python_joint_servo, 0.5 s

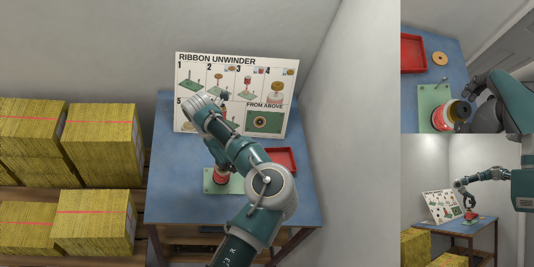R joints 103 36 -117 73 94 -109 160, 565 -294 962, 1 0 -100, -62 -79 -1, 40, tips 14 19 125, 24 74 125, 6 74 125, -10 40 66, -22 39 59. Torso joints 681. Base. Camera 87 -192 1821, 56 -2 -83, 1 -100 4
arm.servo_j([1.801, 0.627, -2.049, 1.274, 1.637, -1.908, 2.792])
arm.gripper.move(0.040)
arm.move_thumb(0.014, 0.019, 0.125)
arm.move_index(0.024, 0.074, 0.125)
arm.move_middle(0.006, 0.074, 0.125)
arm.move_ring(-0.010, 0.040, 0.066)
arm.move_little(-0.022, 0.039, 0.059)
torso.move(0.681)
base.move(0.000, 0.000, 0.000)

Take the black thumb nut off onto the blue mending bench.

arm.servo_j([1.799, 0.624, -2.049, 1.272, 1.637, -1.907, 2.792])
arm.gripper.move(0.021)
arm.move_thumb(0.015, 0.028, 0.125)
arm.move_index(0.024, 0.066, 0.125)
arm.move_middle(0.006, 0.066, 0.125)
arm.move_little(-0.021, 0.039, 0.059)
